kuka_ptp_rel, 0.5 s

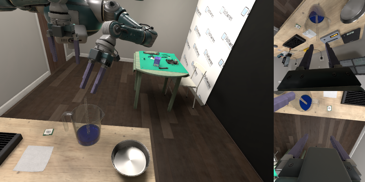R joints 92 -2 -80 86 -89 100 -92, 291 51 306, 0 0 -100, 0 -100 0, 80. L joints 53 57 -54 114 62 -69 20, 422 174 260, 49 -28 -82, 50 87 0, 42. Torso joints 766. Camera 851 312 533, -85 8 -53, 1 99 12

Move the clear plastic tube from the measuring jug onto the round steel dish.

L: PTP_REL {A1 -4.39, A2 -5.33, A3 -3.21, A4 -6.86, A5 -6.73, A6 5.89, A7 -1.14}
